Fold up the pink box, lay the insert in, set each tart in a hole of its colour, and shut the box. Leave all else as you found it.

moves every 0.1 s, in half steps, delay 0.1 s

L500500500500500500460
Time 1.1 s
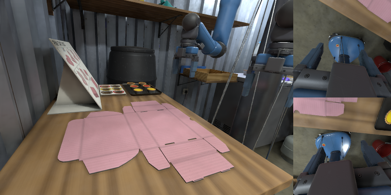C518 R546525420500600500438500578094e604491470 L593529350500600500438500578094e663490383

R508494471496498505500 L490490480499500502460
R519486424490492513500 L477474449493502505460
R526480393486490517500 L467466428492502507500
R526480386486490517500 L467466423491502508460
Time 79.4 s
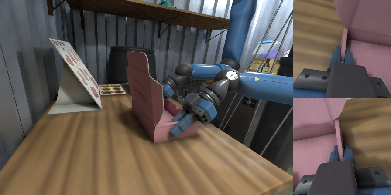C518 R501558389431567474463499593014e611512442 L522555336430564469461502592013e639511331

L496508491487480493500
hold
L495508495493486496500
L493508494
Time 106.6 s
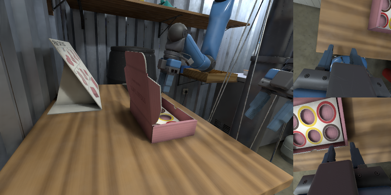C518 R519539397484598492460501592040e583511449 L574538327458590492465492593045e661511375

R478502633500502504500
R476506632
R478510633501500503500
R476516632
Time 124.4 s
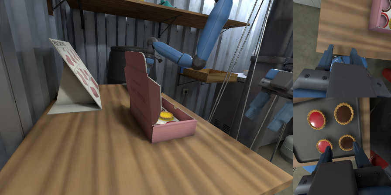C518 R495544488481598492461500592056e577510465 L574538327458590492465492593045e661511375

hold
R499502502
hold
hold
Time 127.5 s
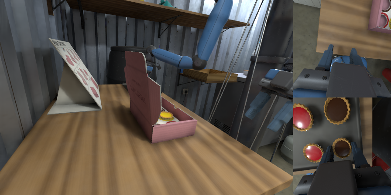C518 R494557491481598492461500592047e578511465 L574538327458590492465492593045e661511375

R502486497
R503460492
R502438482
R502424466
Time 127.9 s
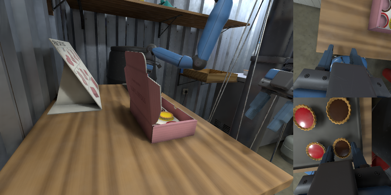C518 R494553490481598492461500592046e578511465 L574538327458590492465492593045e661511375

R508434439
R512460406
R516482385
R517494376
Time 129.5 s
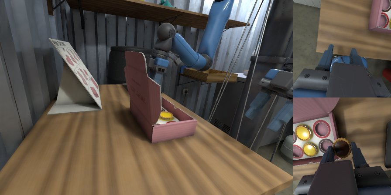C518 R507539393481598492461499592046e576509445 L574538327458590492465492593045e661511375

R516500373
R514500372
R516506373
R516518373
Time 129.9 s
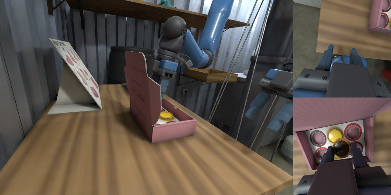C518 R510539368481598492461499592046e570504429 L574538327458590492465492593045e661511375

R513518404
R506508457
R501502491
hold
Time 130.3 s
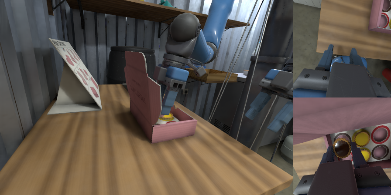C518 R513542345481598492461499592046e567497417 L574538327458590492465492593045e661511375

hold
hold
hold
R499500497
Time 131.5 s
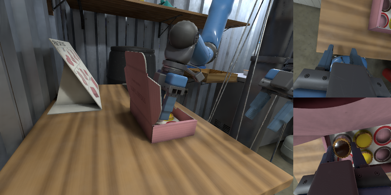C518 R513548345481598492461500592046e567498418 L574538327458590492465492593045e661511375

R500536500500502500500
R500526500
R500514500
hold
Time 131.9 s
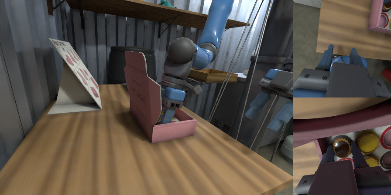C518 R514557346481598492461500592046e567498418 L574538327458590492465492593045e661511375

hold
R502500501500500500510
hold
hold
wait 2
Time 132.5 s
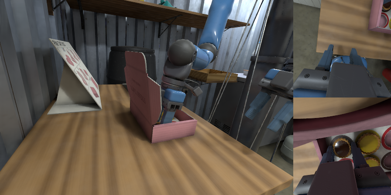C518 R514557346481598492461500592046e568498418 L574538327458590492465492593045e661511375

hold
R498480499
R498448499
R499422513
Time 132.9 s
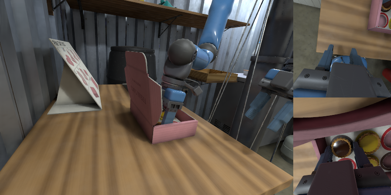C518 R514556346481598492461500592056e568498418 L574538327458590492465492593045e661511375

R496410540
R494430574
R492468611
R489496630
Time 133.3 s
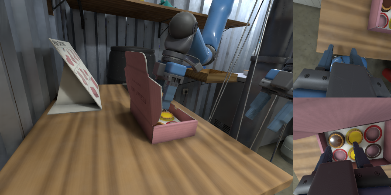C518 R513538354481598492461500592056e568501423 L574538327458590492465492593045e661511375

R489504635
R490504636
R490504636
R489502635503500499500
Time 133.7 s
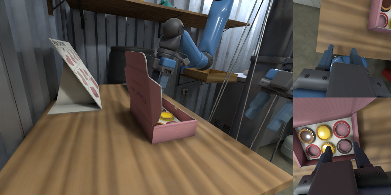C518 R510538383481598491461501592056e575508441 L574538327458590492465492593045e661511375

R489502635
R489504635
R490504636
R490504636
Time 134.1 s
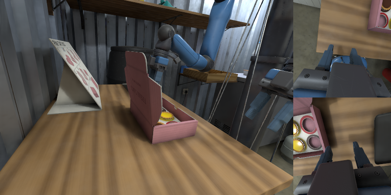C518 R508538413481598492461500592056e583511453 L574538327458590492465492593045e661511375

R489504635
R490506633
R490512633
R487518634
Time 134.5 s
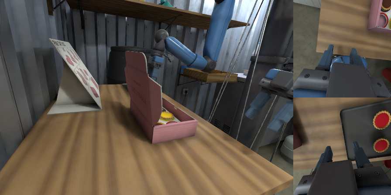C518 R505539442481598492461500592056e589512458 L574538327458590492465492593045e661511375

R488526632
R492524603
R497512550
hold
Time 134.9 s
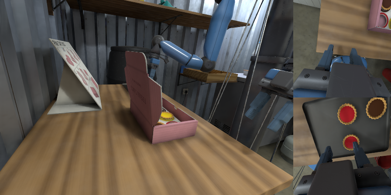C518 R503543469481598492461501592056e588512460 L574538327458590492465492593045e661511375

R500500500
hold
R498508503500500500512
R495522511
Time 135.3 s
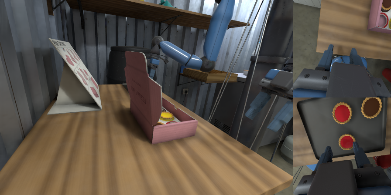C518 R503544470481598492461500592056e588512460 L574538327458590492465492593045e661511375

R495530516
R496532514
R497530508
R501528503
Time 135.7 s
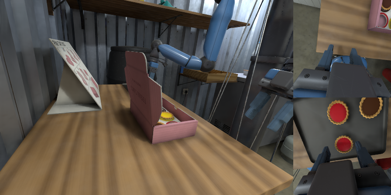C518 R502549472481598492461500592068e588512460 L574538327458590492465492593045e661511375

R502526501
R499524502
R500520500
hold
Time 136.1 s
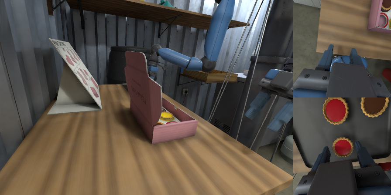C518 R502556473481598492461500592068e589512460 L574538327458590492465492593045e661511375

hold
hold
R500500500500498500500
R500500500500498500477
hold
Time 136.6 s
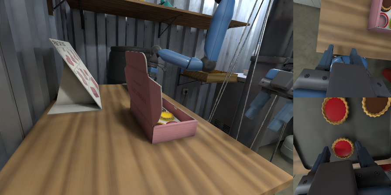C518 R502557473481598492461500592068e590512460 L574538327458590492465492593045e661511375

hold
hold
hold
hold
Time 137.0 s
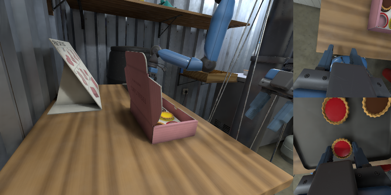C518 R502557473481598492460500592052e590512460 L574538327458590492465492593045e661511375

R500494500
R500472496
R503446488
R506428471
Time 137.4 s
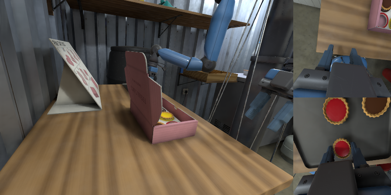C518 R502554473481598492460500592046e589512460 L574538327458590492465492593045e661511375

R511424448
R517446416
R524474390
R527492375
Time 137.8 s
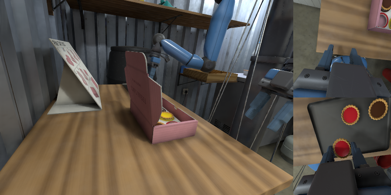C518 R504540461481598492460499592046e590512459 L574538327458590492465492593045e661511375

R529500372
R528502369
R528500369
R528500369
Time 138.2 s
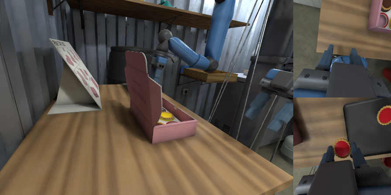C518 R511539433481598493460499592046e592512459 L574538327458590492465492593045e661511375

R528502369
R528502369
R528502369
R528502369
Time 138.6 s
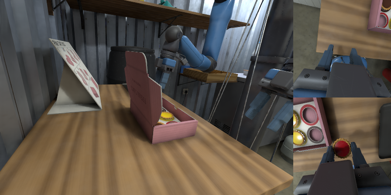C518 R517539404481598493461499592046e587512454 L574538327458590492465492593045e661511375

R528500369
R528500369
R527502371
R527512371
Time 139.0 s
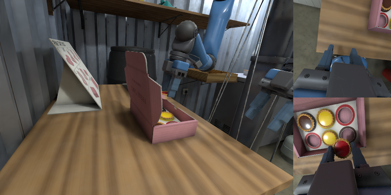C518 R522539379481598493461499592046e579509440 L574538327458590492465492593045e661511375

R526520379
R517514428
R505506477
hold
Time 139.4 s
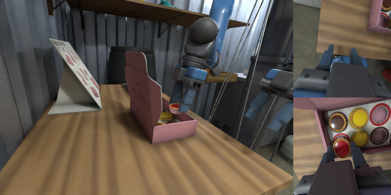C518 R529542352481598493460499592046e576504425 L574538327458590492465492593045e661511375

R499498502
R500504500
R501526498
R503546499499502502500
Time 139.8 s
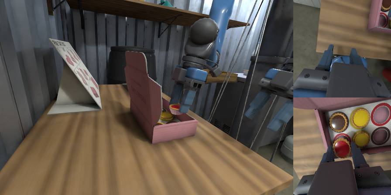C518 R528543352481598492460500592046e576504425 L574538328458590492465492593045e661511375

R502552501
R501548503
R501536503
R500526500
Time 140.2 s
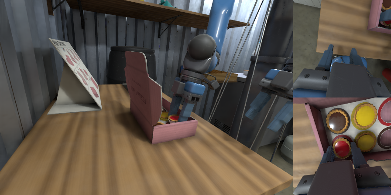C518 R529553352480598492461500592046e577505427 L574538327458590492465492593045e661511375

R501514498
hold
R500498500
hold
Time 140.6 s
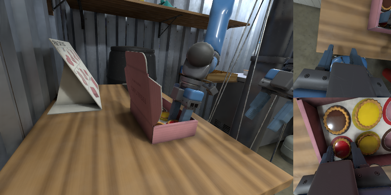C518 R529557352480598492461500592046e577505428 L574538327458590492465492593045e661511375

hold
hold
hold
R500498500
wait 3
R502498501500500500510
hold
R500500500
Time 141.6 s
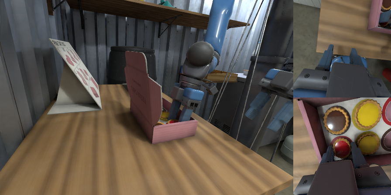C518 R529557352480598492461500592046e577505428 L574538327458590492465492593045e661511375

hold
hold
hold
R500482500
R500452500
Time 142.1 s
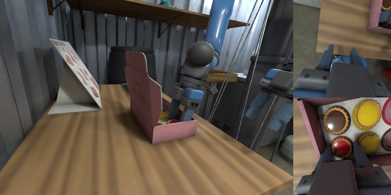C518 R529557352480598492461500592056e577505428 L574538327458590492465492593045e661511375

R495426511
R489410533
R477426563
R462466594
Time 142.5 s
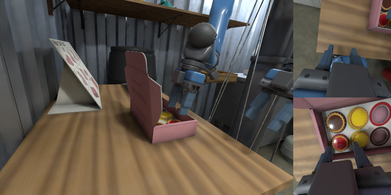C518 R528542355480598491461500592056e576505428 L574538327458590492465492593045e661511375

R454496615
R452504621
R452504621
R452504618
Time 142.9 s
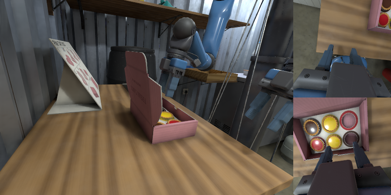C518 R518538378481598491461501592056e578509441 L574538327458590492465492593045e661511375

R452504618
R452504618
R452504621
R452504621
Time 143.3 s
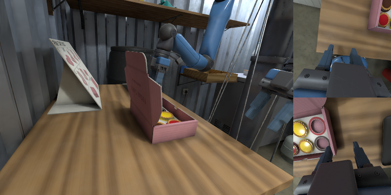C518 R507538405481598491461501592056e581511451 L574538327458590492465492593045e661511375

R450504620
R450504617
R452508618
R452512618
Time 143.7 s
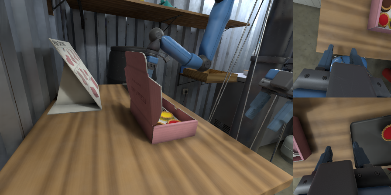C518 R497539431481598491461501592056e580511455 L574538327458590492465492593045e661511375

R449518619
R450524617
R462522590
R482512543
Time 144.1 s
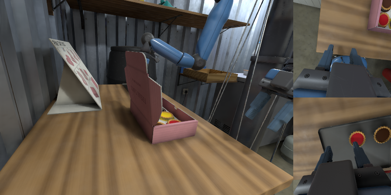C518 R486543457481598491461501592056e573510460 L574538327458590492465492593045e661511375

hold
hold
hold
hold
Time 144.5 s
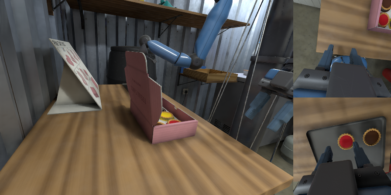C518 R484544463480598492461500592056e572509461 L574538327458590492465492593045e661511375

hold
hold
hold
R500500500
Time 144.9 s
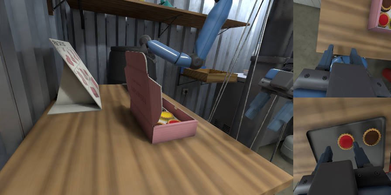C518 R484544463480598492461500592056e572509461 L574538327458590492465492593045e661511375

hold
hold
R495518508500500500512
R490536515
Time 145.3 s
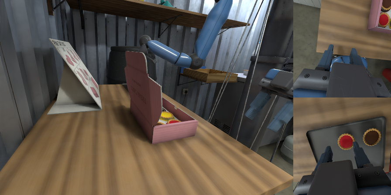C518 R483545463480598492461500592056e572509461 L574538327458590492465492593045e661511375

R493540512
R497536505501500498500
R499534502
R500530500
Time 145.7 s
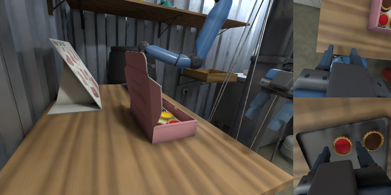C518 R482554465481598492461500592068e571509461 L574538327458590492465492593045e661511375

R500518500
hold
hold
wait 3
R503498499
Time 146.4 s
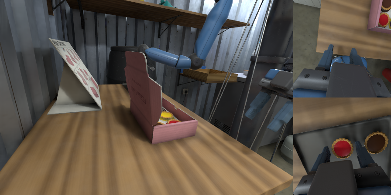C518 R482557465481598492461500592068e572509461 L574538327458590492465492593045e661511375

hold
hold
hold
R500500500500500500477
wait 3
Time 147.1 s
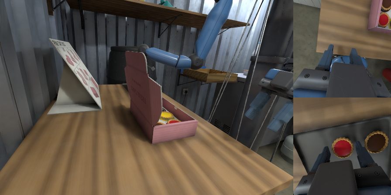C518 R482557465481598492461500592068e572509461 L574538327458590492465492593045e661511375

hold
hold
R499486497
R502460494
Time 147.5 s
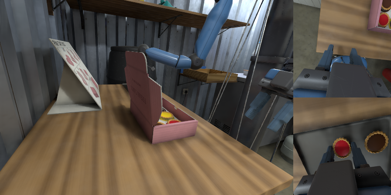C518 R482557465481598492461500592046e572509461 L574538327458590492465492593045e661511375

R505438482
R506424464
R513432438
R519458406
